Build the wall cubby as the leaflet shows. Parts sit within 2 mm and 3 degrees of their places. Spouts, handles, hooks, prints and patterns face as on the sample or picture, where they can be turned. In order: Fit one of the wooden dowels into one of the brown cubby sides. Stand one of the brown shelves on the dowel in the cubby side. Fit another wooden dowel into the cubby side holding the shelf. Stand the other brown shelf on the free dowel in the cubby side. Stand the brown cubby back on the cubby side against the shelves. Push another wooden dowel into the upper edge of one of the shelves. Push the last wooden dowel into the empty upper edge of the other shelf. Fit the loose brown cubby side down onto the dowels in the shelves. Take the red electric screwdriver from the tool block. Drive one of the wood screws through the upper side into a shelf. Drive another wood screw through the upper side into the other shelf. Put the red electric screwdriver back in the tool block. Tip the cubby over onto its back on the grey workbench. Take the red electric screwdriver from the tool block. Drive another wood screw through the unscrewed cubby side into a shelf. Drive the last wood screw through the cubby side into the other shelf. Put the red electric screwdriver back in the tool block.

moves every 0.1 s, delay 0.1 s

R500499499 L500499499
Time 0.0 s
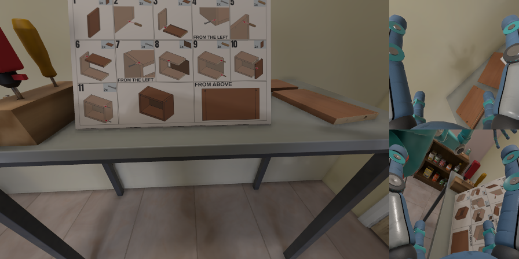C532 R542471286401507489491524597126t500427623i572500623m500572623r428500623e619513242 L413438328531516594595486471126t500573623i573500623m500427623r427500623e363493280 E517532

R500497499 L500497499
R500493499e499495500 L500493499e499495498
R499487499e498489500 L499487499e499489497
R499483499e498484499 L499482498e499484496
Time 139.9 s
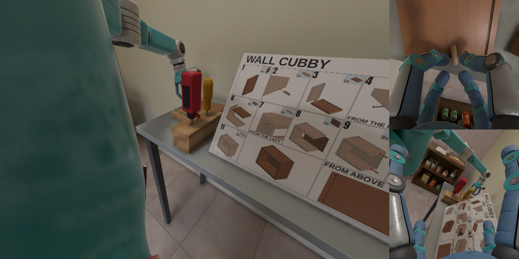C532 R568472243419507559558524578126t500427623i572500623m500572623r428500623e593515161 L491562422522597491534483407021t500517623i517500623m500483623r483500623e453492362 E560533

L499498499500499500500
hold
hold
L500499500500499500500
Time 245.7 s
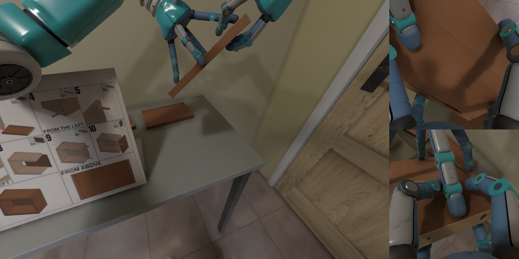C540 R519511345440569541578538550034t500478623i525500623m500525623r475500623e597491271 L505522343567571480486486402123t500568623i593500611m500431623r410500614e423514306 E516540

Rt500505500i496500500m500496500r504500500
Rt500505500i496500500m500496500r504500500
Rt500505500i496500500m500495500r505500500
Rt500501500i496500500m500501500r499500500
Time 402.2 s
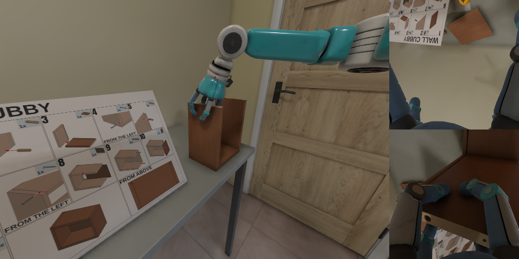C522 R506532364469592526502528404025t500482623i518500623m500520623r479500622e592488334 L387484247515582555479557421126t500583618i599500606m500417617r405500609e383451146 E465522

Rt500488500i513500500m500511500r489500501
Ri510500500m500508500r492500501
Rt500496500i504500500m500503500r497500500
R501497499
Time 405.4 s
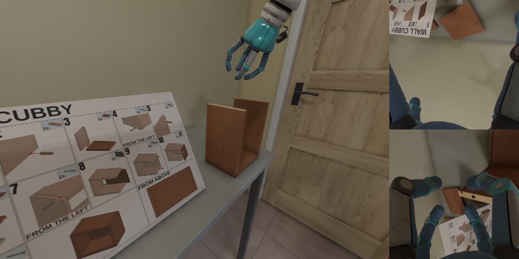C522 R533500364467582546476540412043t500471623i528500623m500528623r472500623e618457313 L387484247515582555479557420126t500583618i599500606m500417617r405500609e383451146 E465522

B531503539
L500499498 B517504514
R503498497 L502498498 B506506503
R505497496 B501506512
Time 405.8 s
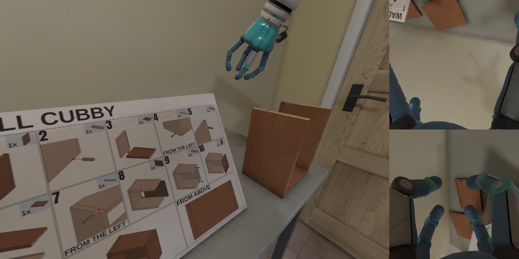C522 R533500364467582546476540412043t500471623i528500623m500528623r472500623e619457312 L387484247515582555479557420126t500583618i599500606m500417617r405500609e383451146 E465522

B500506532
R497499500 L498500499 B500506552
B500506565
R499499500 L500499498 B500507572
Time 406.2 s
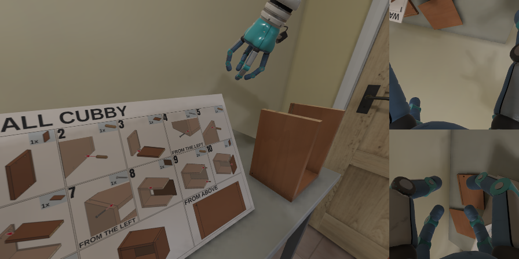C522 R533499364467582546476540412043t500471623i528500623m500528623r472500623e616457317 L387484247515582555479557421126t500583618i599500606m500417617r405500609e385451143 E465522

B500510570
B500511568
B501513564
B501514555
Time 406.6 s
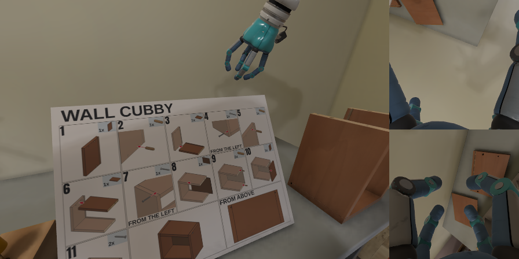C522 R533499364467582547476540412043t500471623i528500623m500528623r472500623e618458314 L387484247515582555479557421126t500583618i599500606m500417617r405500609e383451146 E465522

B502516541
R501499500 B502517527
R501499499 L499499501 B502518513
hold
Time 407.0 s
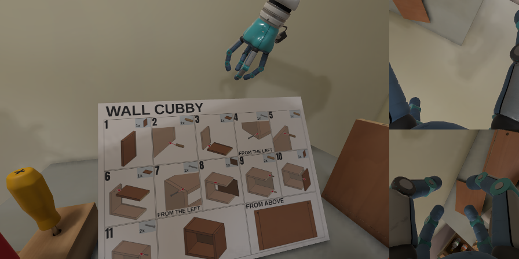C522 R533500364467582546476540412043t500471623i528500623m500528623r472500623e618457313 L387484247515582555479557421126t500583618i599500606m500417617r405500609e383451146 E465522

hold
hold
L501499500
hold
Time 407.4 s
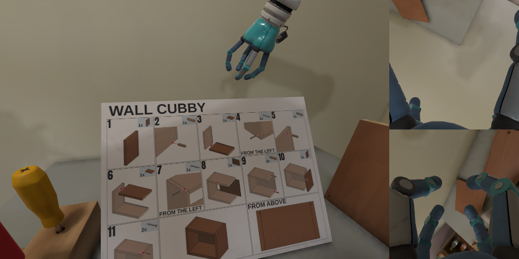C522 R533499364467582547476540412043t500471623i528500623m500528623r472500623e618457314 L387484247515582555479557421126t500583618i599500606m500417617r405500609e383451146 E465522

hold
hold
Li499500500 B500500500
Lt500498501i496500503m500502501r500500501
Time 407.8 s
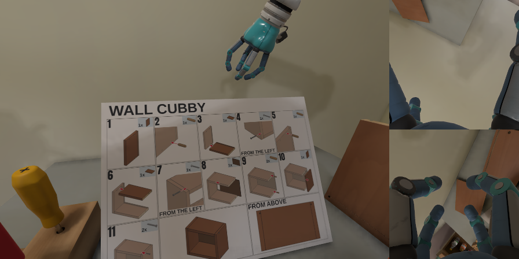C522 R533500364467582546476540412043t500471623i528500623m500528623r472500623e618457313 L387484247515582555479557421126t500583618i599500606m500417617r405500609e383451146 E465522

Lt500495503i488500509m500505503r508500507
R502499499 L501499500t500492505i481500514m500508505r518500513
Lt500492505i479500514m500509505r522500514
R501499500 L500499501t500494503i484500510
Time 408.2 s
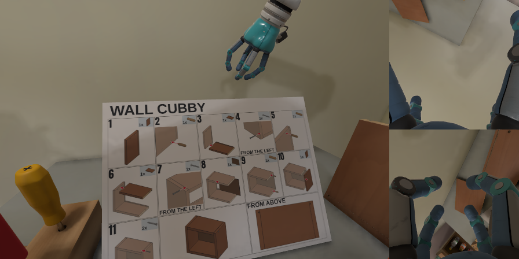C522 R533500364467582547476540412043t500471623i528500623m500528623r472500623e618456313 L387484247515582555479557421126t500577621i586500616m500421621r414500616e383452146 E465522

Li490500505
R501498499
hold
R499499499t500503500i496500500m500496500r504500500 L501499501t500496500i495500500m500505500r505500500
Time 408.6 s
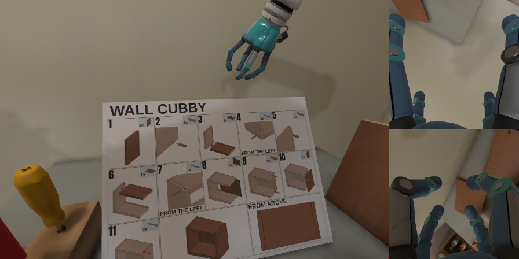C522 R533499364467582546476540412043t500471623i528500623m500528623r472500623e618456313 L387484248515582555479557421126t500573623i573500623m500427623r426500623e382452147 E465522

R493502499500496497500t500504500i495500500r505500500 L505502505499497497500t500488500i488500500m500513500r513500500
R484505499500492495500t500504500i495500500m500496500 L508505511498494493500
R476509500499488493500t500504500i495500500m500496500r505500500 L511509519497492489500t500491499i490500499m500510499r511500499
R470510500499486491500t500504500i495500500m500496500r505500500 L512511523497490487500t500494500i490500500m500511500r511500500
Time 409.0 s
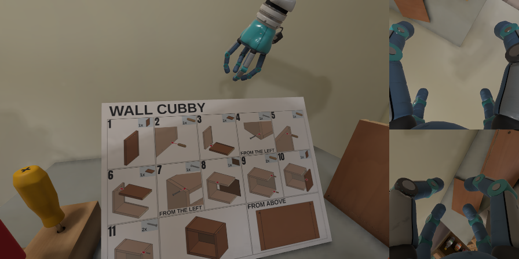C522 R529501364467584544485541410036t500475623i524500623m500525623r476500623e613465321 L389486251517582554488556418110t500562623i562500624m500439624r438500623e378455152 E465522

R468510499500485490500t500504500i495500500m500496500r505500500 L514512524497489486500t500494500i489500500m500511500r512500500
R469510498500484490500t500504500i495500500m500495500r505500500 L515512523497488486500t500495500i488500500m500512500r512500500
R471512498500484490500t500504500i495500500m500495500r505500500 L516513524497488486500t500494500i489500500m500511500r512500500
R472513499500485490500t500504500i495500500m500495500r505500500 L515514524497489486500t500493500i489500500m500512500r512500500
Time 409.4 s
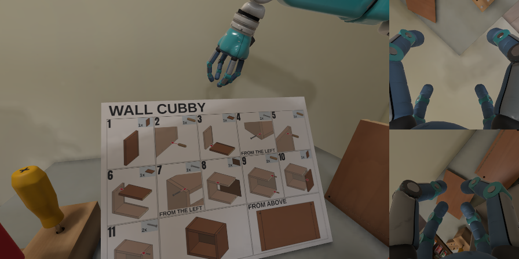C522 R514507364472589535516540410025t500481623i518500623m500519623r482500623e598475332 L397493263526580554517551416088t500554623i548500623m500453623r453500623e373461164 E465522

R472516499500486490500t500504500i495500500m500495500r505500500 L514515524496489486500t500492500i488500500m500512500r512500500
R473518499500486491500t500504500i495500500m500495500r505500500 L514516524496489486500t500491500i488500500m500512500r512500500
R475520499500486492500t500504500i494500500m500495500r505500500 L515517524497489487500t500491500i493500500m500505500r505500500
R477522499500486492500t500504500i494500500m500495500r505500500 L516517524497489487500t500490500i495500500m500505500r505500500
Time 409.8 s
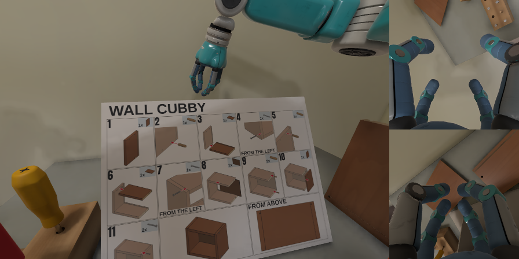C522 R504514363477593529538536415016t500485623i513500624m500514623r487500623e584481338 L402499273533578554537541417068t500545623i537500623m500464623r465500623e370467175 E465522

R478525499500487492500t500504501i494500500m500495500r506500500 L516518524497488486500t500488500i496500500m500503500e497513522
R478527500500488492500t500504501i494500500m500495500r506500500 L515520524497488486500t500494499i488500497m500513497r512500497e498513521
R479529500500488492500t500505500i494500500m500495500r506500500 L514521523497489486500t500497500i498500500m500502500r501500500e500514522
R480531499500488492500t500506499i495500499m500494499r506500499 L515521523497489486500t500494498i493500498m500507498r507500498
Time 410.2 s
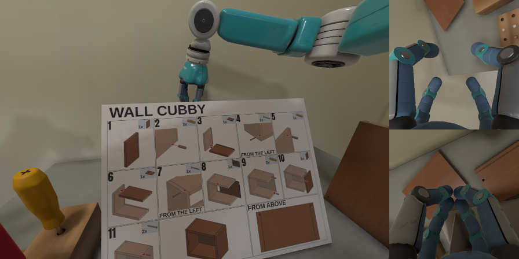C522 R493529364484596524560529425006t500490624i507500624m500509624r493500624e571487340 L410510285539573556561525425049t500534623i528500622m500472622r472500622e370474185 E465522

R481532500500488493500t500506499m500493499 L515521524497489487500t500497500i504500501m500496501r496500501
R482532500500488493500m500495498r503500498 L515521524497489487500
R482533500500489493500t500506497i491500496m500492496r509500496 L515523523496489486500t500501501
R482531499500489493500i491500495m500491495 L515524523496488486500
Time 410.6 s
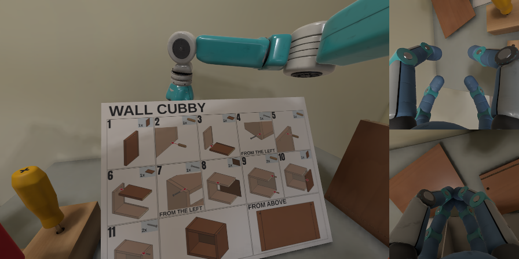C522 R485541364490597522573522436003t500492625i507500625m500508625r493500624e560492339 L415518294544568559575510434048t500531623i530500623m500470623r470500623e371481195 E465522

R484527499500490494500 L515524523497488487500
R488521500500492495500 L515525523497489487500
R494511500 L515526524497489486500
L515526524497489486500
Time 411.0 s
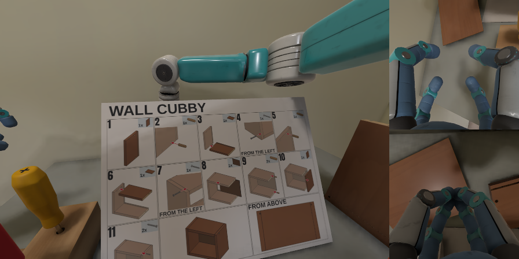C522 R479553364496598520583515446002t500492624i506500624m500508624r494500625e551496338 L422529305547562563585489448050t500532623i532500623m500469623r469500623e374491204 E465522

R501499499500500500500 L515527523497489487500
Rm500492496 L515528523497488487500e514522520
L515531523497488486500e516523520
Rt500505497 L515531523497489486500
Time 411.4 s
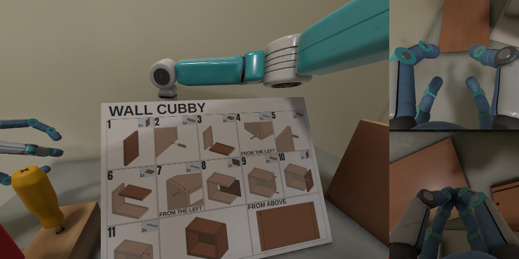C522 R479553364496598520583515446002t500492624i506500624m500508624r494500625e551496338 L428542316548556568588469464050t500532623i532500623m500469623r469500623e380501213 E465522

L515530523497489487500
L514528522497489488500
Ri492500496m500493496 L512523517497491490500
L508516512498494493500
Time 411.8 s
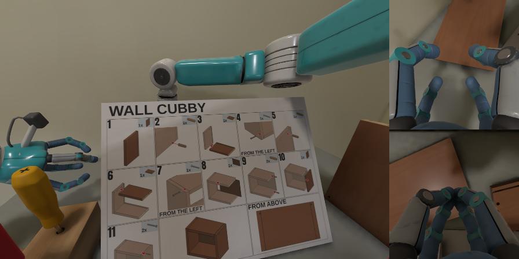C522 R479553364496598520583515446003t500492624i506500624m500508624r494500625e551496338 L435556326546550573584449482050t500532623i532500623m500469623r469500623e389512220 E465522

R500498499 L504507506499497496500
L501502501500499499500
Rr508500495
Rt500505497
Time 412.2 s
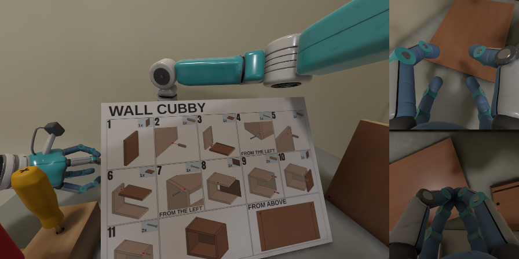C522 R479553364496598520583515446003t500492624i506500624m500508624r494500625e551496338 L436559328546549574583446484050t500532623i532500623m500469623r469500623e392514221 E465522

L501498499
Ri493500496r507500496
Rm500493496
R500498499
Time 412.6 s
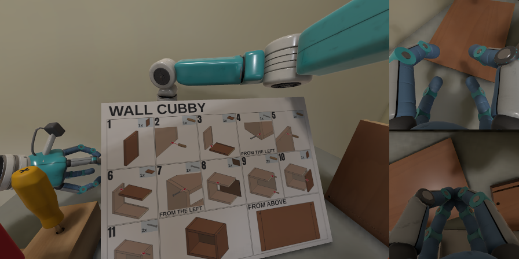C522 R479553364496598520583515446003t500492624i506500624m500508624r494500624e551496338 L436558328546549574583446484050t500532623i532500623m500469623r469500623e392514221 E465522

hold
Rt500504497
hold
hold
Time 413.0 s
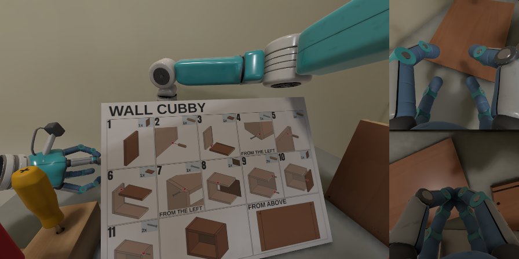C522 R479553364496598520583515446003t500492623i506500624m500508624r494500624e551496338 L436558328546549574583446484050t500532623i532500623m500469623r469500623e392514221 E465522

Re499493502
Rm500494496e499484504
Re497477505
Re497475504
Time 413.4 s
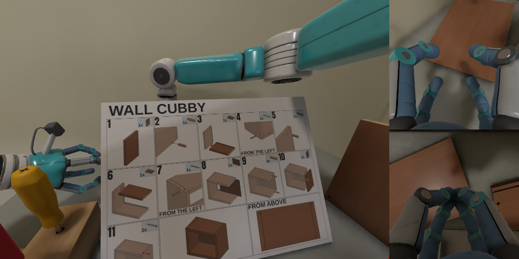C522 R479553364496598520583515446003t500491623i506500624m500508624r494500624e551490339 L436558328546549574583446484050t500532623i532500623m500469623r469500623e391514221 E465522

Re495474503
Re494474502
R501498500e493477501
R500497500e492478500
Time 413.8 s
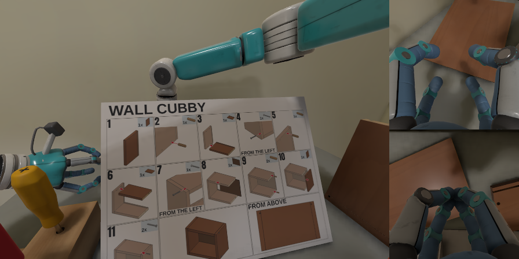C522 R479553364496598520583515446003t500491623i506500624m500508623r494500624e548478340 L436558328546549574583446484050t500532623i532500623m500469623r469500623e391514221 E465522

Re490475499
Rr506500496e491476497
Rm500494497e490477496
R501499499i494500496
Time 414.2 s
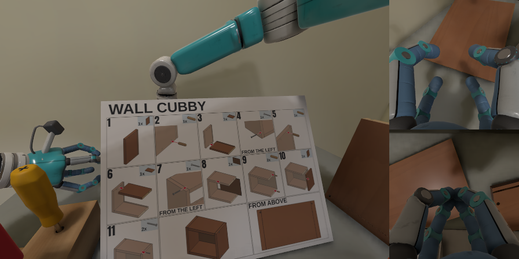C522 R479552364496598520583515446003t500491623i506500624m500508623r494500624e544468339 L436558328546549574583446484050t500532623i532500623m500469623r469500623e391514221 E465522

Rt500504498
hold
hold
R502510500 L504504502500501500500
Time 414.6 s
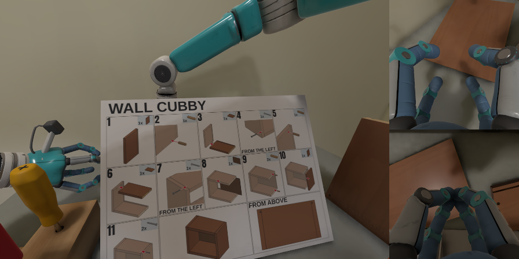C522 R479552364496598520583514446003t500492623i506500623m500508623r494500623e544467339 L436557328546549574583446484050t500532623i532500623m500469623r469500623e391513221 E465522

R504521500 L507510505
R505528500 L506508504500501500500
R504527500
R503524499501499500500
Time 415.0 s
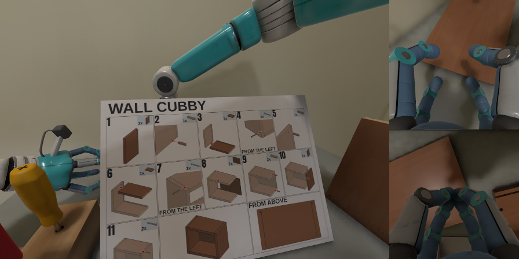C522 R480561364496598520583514446003t500492623i506500623m500508623r494500623e543474339 L438560330547549573582446483050t500532623i532500623m500469623r469500623e394516223 E465522

R502520500e496510498
R502515500
R501510499
R500507498
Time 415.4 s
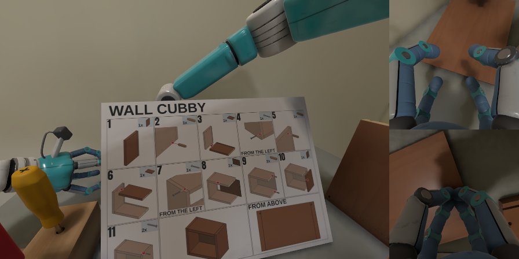C522 R481571364496598520583515446003t500492623i506500623m500508623r494500623e541479338 L438562330547549573582446483050t500532623i532500623m500469623r469500623e395517223 E465522

R500505499
R501506500
R501506500
R500503500
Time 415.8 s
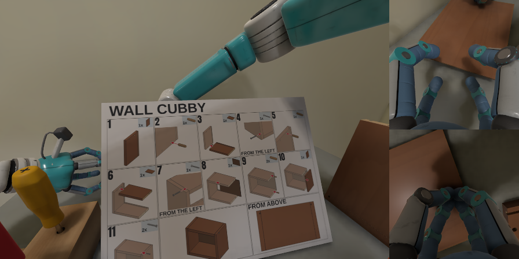C522 R481574364496598521583515446003t500492623i506500623m500508623r495500623e541481338 L438561330547549573582446483050t500532623i532500623m500469623r469500623e395517223 E465522

Rm500495497
hold
hold
R501502499
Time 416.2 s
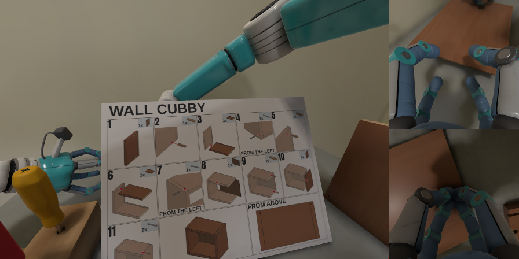C522 R481574365496598521583515446003t500492623i506500623m500508623r495500623e540481338 L438561330547549573582446483050t500532623i532500623m500469623r469500623e394517223 E465522

Rt500514492i480500487m500481488r519500488
Rt500523483i468500472m500468474r531500473 L500499501
Rt500527478i463500463m500463465r536500464
Rm500464467r536500465 L500499500
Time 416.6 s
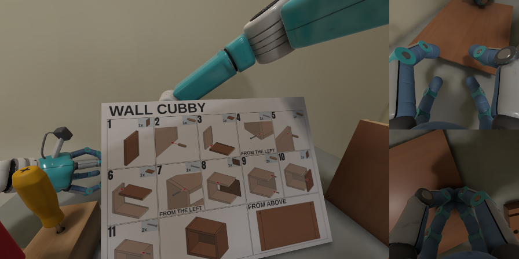C522 R481574364496598521583515446000t500493622i505500623m500507622r496500622e541481338 L438561330547549573582446483050t500532623i532500623m500469623r469500623e395517223 E465522

Rt500500501i499500500m500500501r500500501
Rt500501501m500499501r501500501
Rt500502501m500498501 L501500500
Rt500505500i497500499m500496500 L502505501503500498500
